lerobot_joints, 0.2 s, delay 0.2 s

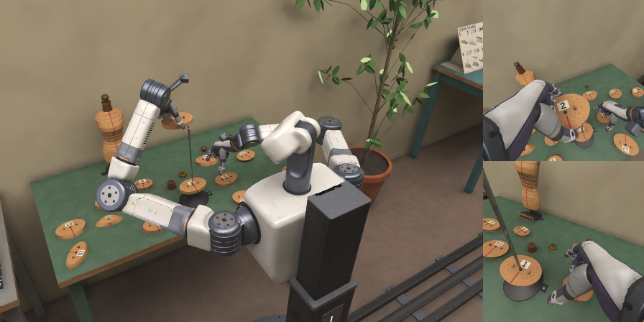R joints 86 34 -83 112 53 -66 91, 554 7 908, 1 42 -91, 100 3 3, 62, tips 15 -6 125, 15 99 126, 6 43 74, -10 40 66, -22 39 59. L joints 93 40 -41 100 80 -100 61, 537 153 1172, 0 -42 -91, -100 2 -1, 52, tips 15 -1 125, 14 -92 125, 6 -45 63, -10 -42 56, -22 -42 51. Torso joints 567. Base. Camera -626 592 1889, 69 -42 -59, -51 -86 1
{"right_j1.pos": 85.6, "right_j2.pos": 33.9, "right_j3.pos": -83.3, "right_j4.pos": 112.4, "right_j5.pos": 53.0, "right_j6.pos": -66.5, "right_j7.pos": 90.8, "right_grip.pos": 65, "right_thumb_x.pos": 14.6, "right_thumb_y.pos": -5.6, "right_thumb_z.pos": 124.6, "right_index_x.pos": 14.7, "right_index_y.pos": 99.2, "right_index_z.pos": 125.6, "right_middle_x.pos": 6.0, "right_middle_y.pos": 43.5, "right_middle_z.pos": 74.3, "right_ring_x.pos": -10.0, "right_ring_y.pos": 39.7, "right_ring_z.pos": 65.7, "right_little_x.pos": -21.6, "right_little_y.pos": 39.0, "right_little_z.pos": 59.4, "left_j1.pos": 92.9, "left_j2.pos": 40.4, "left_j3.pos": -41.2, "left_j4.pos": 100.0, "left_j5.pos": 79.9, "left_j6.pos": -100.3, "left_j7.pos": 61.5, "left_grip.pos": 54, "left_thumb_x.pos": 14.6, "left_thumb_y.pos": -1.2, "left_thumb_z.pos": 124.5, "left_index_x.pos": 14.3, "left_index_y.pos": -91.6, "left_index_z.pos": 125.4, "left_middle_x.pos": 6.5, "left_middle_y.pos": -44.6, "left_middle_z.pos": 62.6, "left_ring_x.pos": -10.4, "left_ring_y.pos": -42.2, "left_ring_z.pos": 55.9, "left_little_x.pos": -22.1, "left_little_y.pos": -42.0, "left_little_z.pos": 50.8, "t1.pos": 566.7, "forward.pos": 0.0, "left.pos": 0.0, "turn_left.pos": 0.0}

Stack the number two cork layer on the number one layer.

{"right_j1.pos": 85.7, "right_j2.pos": 33.8, "right_j3.pos": -83.2, "right_j4.pos": 112.5, "right_j5.pos": 53.0, "right_j6.pos": -66.5, "right_j7.pos": 90.8, "right_grip.pos": 64, "right_thumb_x.pos": 14.7, "right_thumb_y.pos": -5.2, "right_thumb_z.pos": 124.6, "right_index_x.pos": 14.8, "right_index_y.pos": 98.8, "right_index_z.pos": 125.6, "right_middle_x.pos": 6.0, "right_middle_y.pos": 43.6, "right_middle_z.pos": 73.9, "right_ring_x.pos": -10.0, "right_ring_y.pos": 39.9, "right_ring_z.pos": 65.2, "right_little_x.pos": -21.3, "right_little_y.pos": 39.0, "right_little_z.pos": 59.4, "left_j1.pos": 92.0, "left_j2.pos": 36.6, "left_j3.pos": -44.0, "left_j4.pos": 101.9, "left_j5.pos": 75.7, "left_j6.pos": -98.4, "left_j7.pos": 66.4, "left_grip.pos": 38, "left_thumb_x.pos": 15.5, "left_thumb_y.pos": -16.3, "left_thumb_z.pos": 125.1, "left_index_x.pos": 15.1, "left_index_y.pos": -76.8, "left_index_z.pos": 125.8, "left_middle_x.pos": 6.5, "left_middle_y.pos": -44.6, "left_middle_z.pos": 62.5, "left_ring_x.pos": -10.6, "left_ring_y.pos": -42.4, "left_ring_z.pos": 55.8, "left_little_x.pos": -21.8, "left_little_y.pos": -42.1, "left_little_z.pos": 50.6, "t1.pos": 566.5, "forward.pos": 0.0, "left.pos": -0.1, "turn_left.pos": 0.0}
